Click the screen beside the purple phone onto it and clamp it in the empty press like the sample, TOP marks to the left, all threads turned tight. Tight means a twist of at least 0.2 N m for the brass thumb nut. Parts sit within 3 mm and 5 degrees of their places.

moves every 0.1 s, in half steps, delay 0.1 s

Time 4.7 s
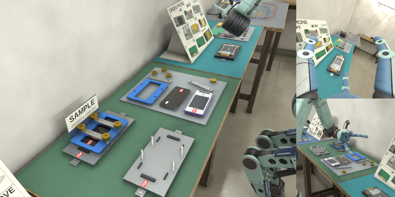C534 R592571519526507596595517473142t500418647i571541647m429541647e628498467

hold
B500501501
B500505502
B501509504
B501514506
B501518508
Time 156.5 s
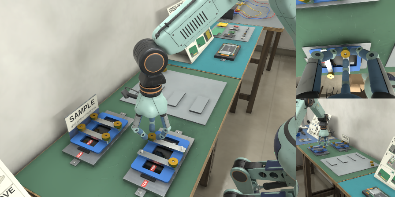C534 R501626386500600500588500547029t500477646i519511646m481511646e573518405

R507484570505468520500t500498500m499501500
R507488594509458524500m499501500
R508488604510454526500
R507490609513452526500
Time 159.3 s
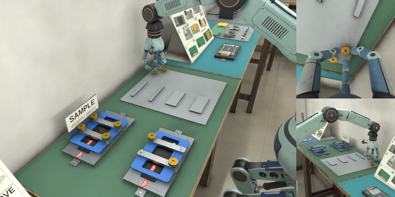C534 R505631506500600500422500563033t500475646i521512646m479513646e570541455

hold
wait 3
R500512500
R500524500
R500526500
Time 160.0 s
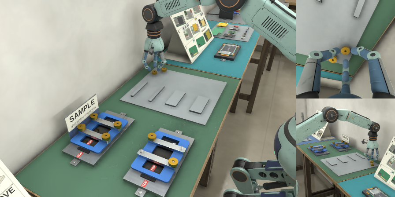C534 R505631506500600500422500563033t500475646i521512646m479513646e569541455

R500520500
hold
R500504500
hold
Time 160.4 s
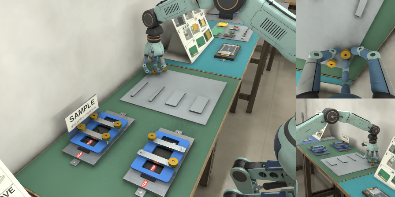C534 R505636506500600500422500563033t500475646i521512646m479513646e569543456

hold
Rt500505500i495498500m504497500
Rt500502500i499500500m501499500
Rt500504499i493496498m506496498
Rt500504500i496498500m504498500
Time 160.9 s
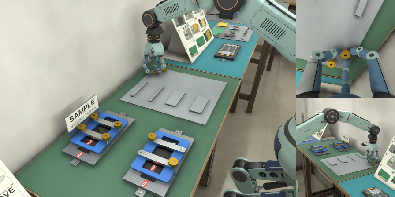C534 R505636506500600500422500563027t500478646i518511646m481511646e569543456

Rt500503501
Rt500499500i499499500m501500500
Rt500504497i493495496m507496496
Rt500509495i487492492m513492493
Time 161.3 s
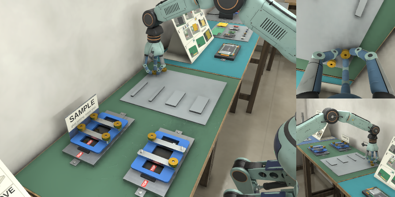C534 R505636506500600500422500563024t500479646i517510647m483510646e569543456

Rt500511495i485492491m514492492
R501494499i486493493
R500486500i487493493
R500478500
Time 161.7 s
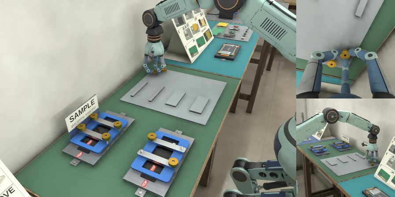C534 R505635506500600500422500563021t500480645i515509645m484509645e569543456

R500472500
R500474500
R500484500
R500492500
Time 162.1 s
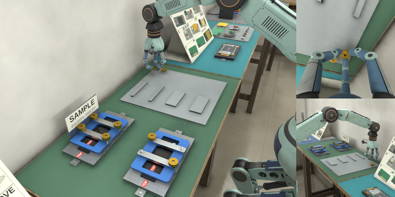C534 R505630506500600500422500563021t500480645i515509645m484509645e570541455

hold
hold
hold
R498496483501486504500
R497492464505470509500
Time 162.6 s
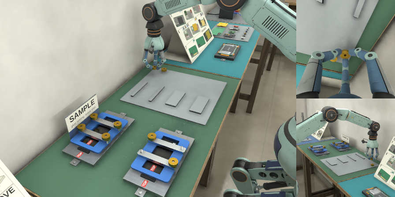C534 R505629506500600500421500562021t500480645i515509645m484509645e570539454

R497484440509454513500
R495480423512440516500
R495476408518426516500
R494474398523418517500
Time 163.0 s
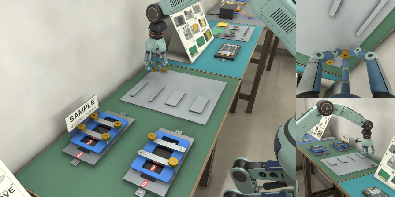C534 R503627495490599505407489534021t500480645i515509645m484509645e575528446

R495474394525416515500
R495476394528416513500
R493480391528412507500
R491486392528412501500
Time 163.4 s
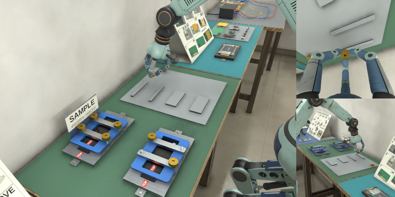C534 R502621472473595512407477470021t500480645i515509645m484509645e584513432

R490494393526412496500
R491498392523410493500i488492493
R490500390523408490500
R490500390523410493500
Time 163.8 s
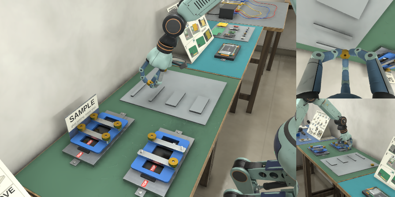C534 R500619448466593511448491415021t500480645i515509645m484509645e588508424

R491502392523410493500
R491500392524408494500
R490500393523410493500
R490502393523410490500
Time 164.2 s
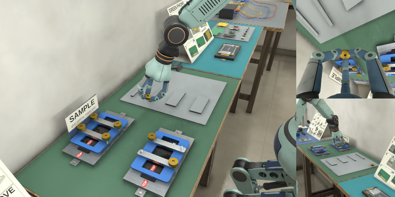C534 R498619424466594505514511402021t500480645i516508645m484509645e588507418

R488502392522408483500
R488502392521410478500
R487504393518412475500
R487504393514410474500
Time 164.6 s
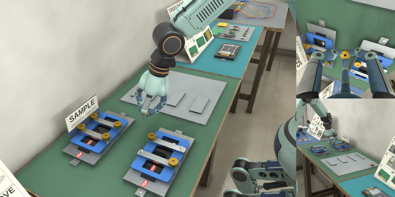C534 R496620401475597501574520436021t500480645i516508645m484509645e583510411

R489502402510416475500
R491502413507426478500
R492502432502440482500
R493504447499454487500
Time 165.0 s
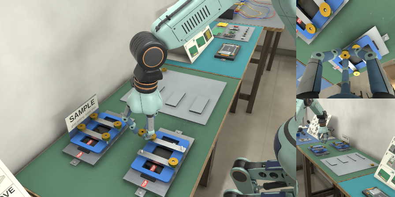C534 R494620379493600501600507493021t500480645i516508645m484509645e572518402

R496512469499474493500
R499516487500490497500
R500510497499498499500
R500504500
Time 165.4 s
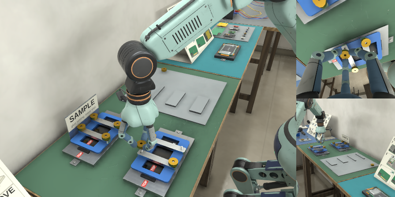C534 R493622371500600501599500516021t500480645i516508645m484509645e568523397

hold
hold
hold
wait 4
R500508500
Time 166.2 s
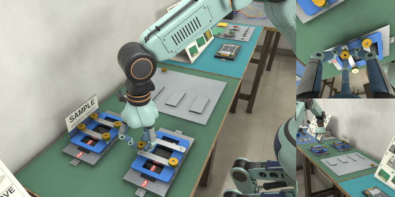C534 R493623371500600500599500516021t500480645i516508645m484509645e567523398

R500518500
R500518500
R500512500t500511495i488493494
R500510500
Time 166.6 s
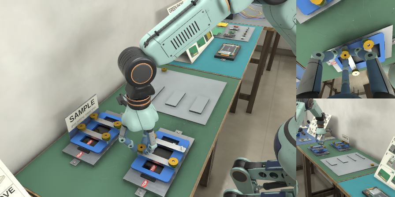C534 R493626371500600500599500516021t500480645i516508645m484509645e566524397

R500508500
R500504500
hold
hold
R500504500500512500500
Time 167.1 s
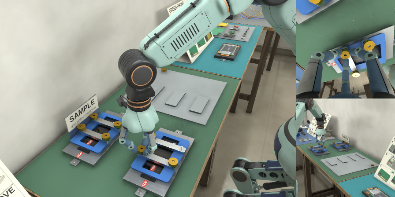C534 R493627371500600500599500516021t500481645i516509645m484509645e566525397

R500504500500528500500
R500504500500564500500i486493493
R500504500500600500500
R500504500500616500500
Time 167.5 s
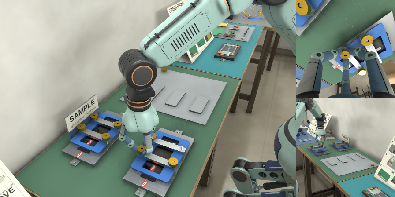C534 R493627371500600500598500481021t500481645i516508645m485509645e566525397

R500504500500618500500
R500504500501622499500
R501504501501620499500
R501504501500620500500
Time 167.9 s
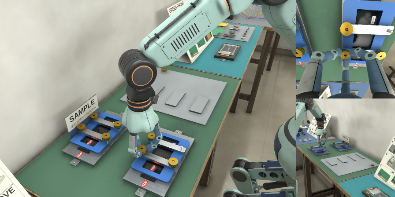C534 R493627371500600500547500412021t500481645i516509645m485509645e566525397

R501504501500620500500
R501504501500618500500
R501504501501620499500
R501504501501622499500t500509496i487493493m513491493
